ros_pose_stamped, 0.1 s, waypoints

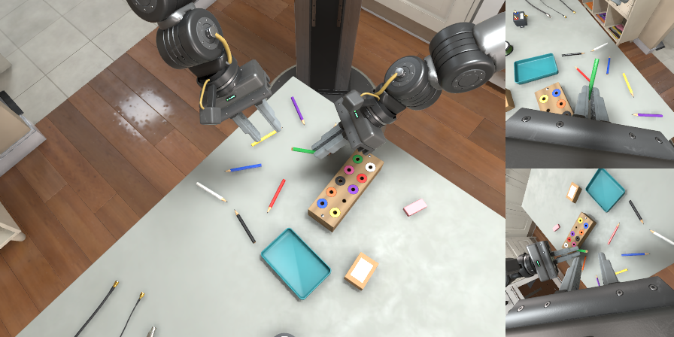R 579 -84 212, 16 46 -87, 32 -86 -40, 32. L 561 16 113, 32 -70 -64, -94 -33 -12, 6. Camera 919 18 793, -40 -17 -90, -14 98 -13
right_pose: {position: {x: 0.5792, y: -0.0837, z: 0.2116}, orientation: {x: -0.957, y: -0.142, z: -0.116, w: 0.224}}
right_gripper: {position: 0.0317}
left_pose: {position: {x: 0.5612, y: 0.0156, z: 0.1132}, orientation: {x: 0.725, y: -0.543, z: 0.374, w: 0.200}}
left_gripper: {position: 0.0063}

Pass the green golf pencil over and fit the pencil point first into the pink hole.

right_pose: {position: {x: 0.5818, y: -0.0328, z: 0.1916}, orientation: {x: -0.921, y: -0.192, z: -0.157, w: 0.300}}
left_pose: {position: {x: 0.5747, y: 0.0338, z: 0.1192}, orientation: {x: 0.718, y: -0.445, z: 0.478, w: 0.240}}
left_gripper: {position: 0.0002}
